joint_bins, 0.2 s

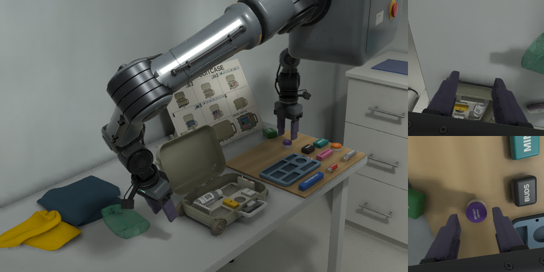R joints 59 61 -115 88 -37 -13 36, 336 -430 63, 0 -1 -100, -98 21 0, 48. L joints 50 61 -93 95 -46 0 16, 350 290 118, -6 -37 -93, 99 -17 0, 49. Torso joints 589. Base. Camera -423 1209 877, 52 -75 -41, -83 -56 -4

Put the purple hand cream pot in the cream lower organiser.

123 123 128 120 132 132 126 130 128 128 128 128 128 128 128 134 128 128 128 128
